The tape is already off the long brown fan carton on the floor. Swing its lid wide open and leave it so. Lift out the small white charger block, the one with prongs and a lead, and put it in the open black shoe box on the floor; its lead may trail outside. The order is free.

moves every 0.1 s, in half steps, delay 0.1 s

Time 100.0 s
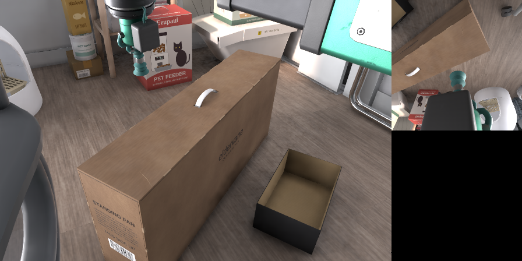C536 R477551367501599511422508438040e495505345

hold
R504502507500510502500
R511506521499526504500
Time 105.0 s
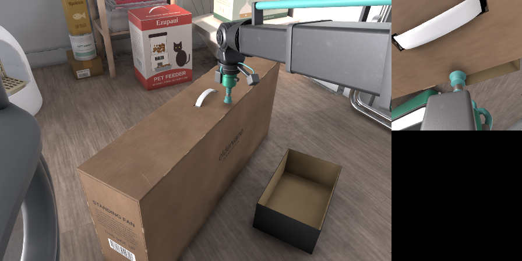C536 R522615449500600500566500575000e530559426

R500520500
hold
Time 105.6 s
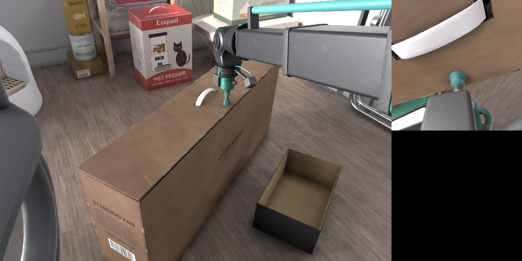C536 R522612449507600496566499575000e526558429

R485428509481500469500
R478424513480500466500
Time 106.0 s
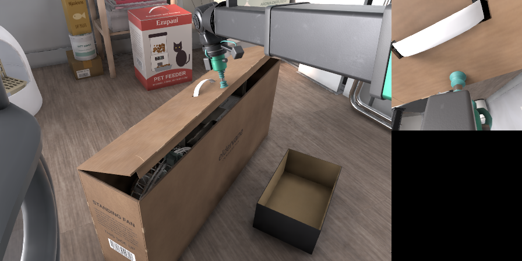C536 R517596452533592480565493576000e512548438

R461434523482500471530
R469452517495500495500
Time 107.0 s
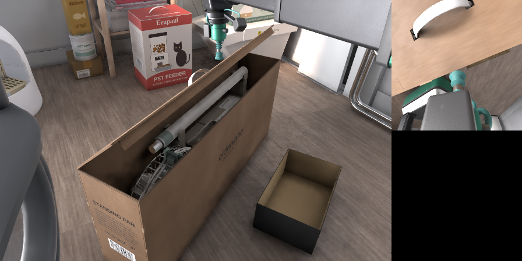C536 R517581452501600499574500568040e525530429

R530514480519514531500
R527522482519514533500
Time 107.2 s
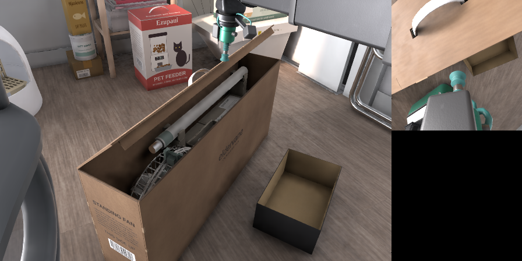C536 R520582450490599506577504564040e533531424

R524526485517514533500
R517530490517514533500
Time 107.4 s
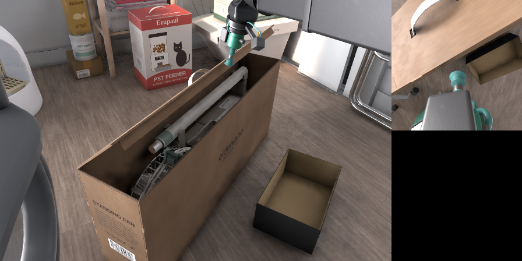C536 R523586448475596515580511559040e540535418

R512532495516514535500
R504530499514512534500
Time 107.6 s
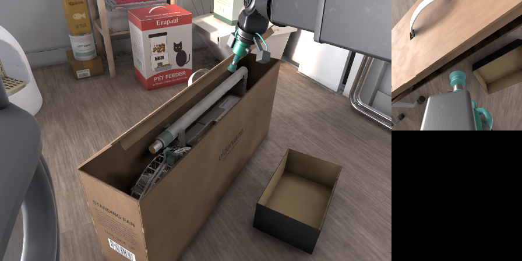C536 R524589448464591522581519556040e546540414

R498530501514512534500
R490526506512512534500
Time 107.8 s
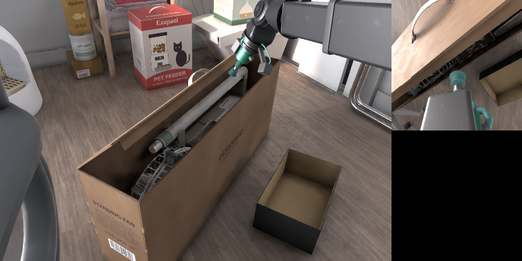C536 R524592448456586527580524554040e551545411

R483522510512512536500
R478518513512510536500
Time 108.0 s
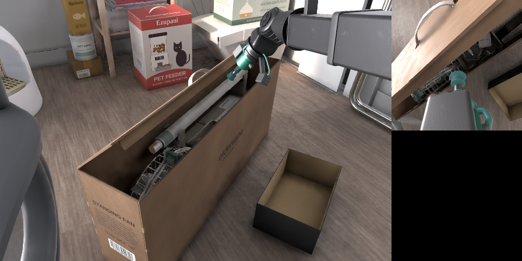C536 R522594449447578533579532552040e553550410

R476516515512510536500
R475512517510510535500
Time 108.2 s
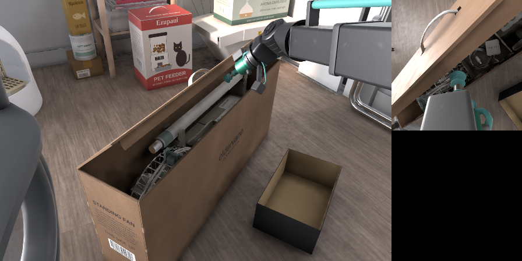C536 R519596451436566539575543550040e554556409

R473508516509508537500
R473506516509508539500
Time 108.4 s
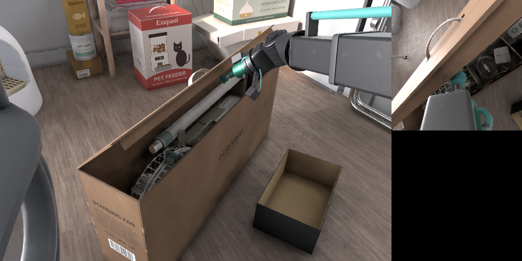C536 R516597453429555543570551550040e555561409

R473504518509508539500
R471500518509506539500
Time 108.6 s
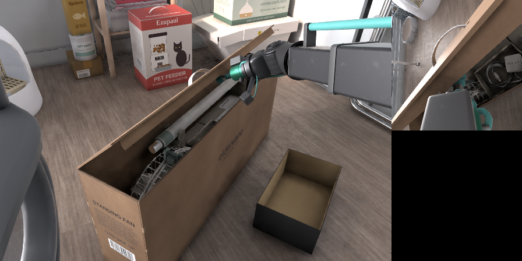C536 R513597455423543547564559549040e555567409

R469494517506506534500
R464474520491508520500
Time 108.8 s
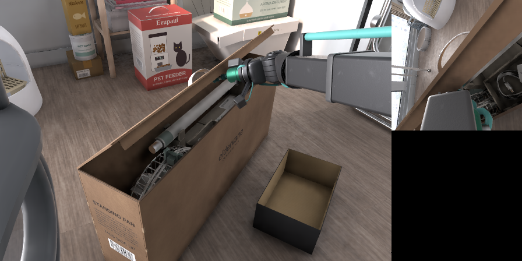C536 R509597457420534549558566548040e554571410

R456450526472510503500
R441442537465510491500
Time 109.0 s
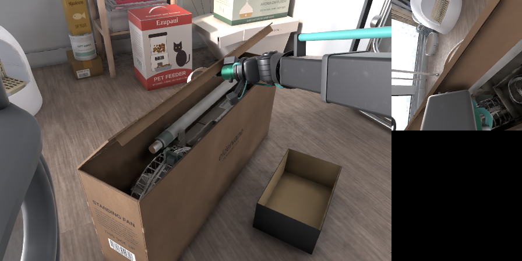C536 R504591460422540548560571538040e550566413

R424448547464512487500
R415464553465514491500
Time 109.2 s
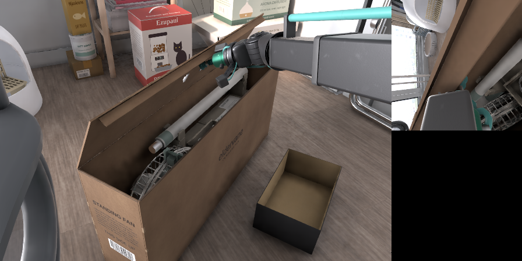C536 R496585465426550545565572526040e541557419

R410480554467518500500
R408502558466520506500
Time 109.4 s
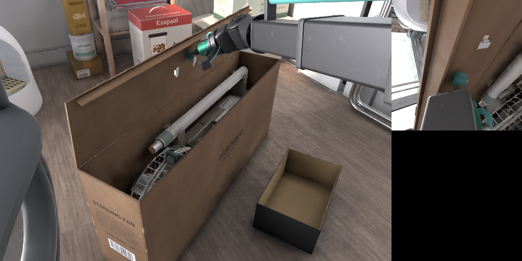C536 R488584470428554544566574516040e531552425

R410520556466522506500
R417538552468522506500
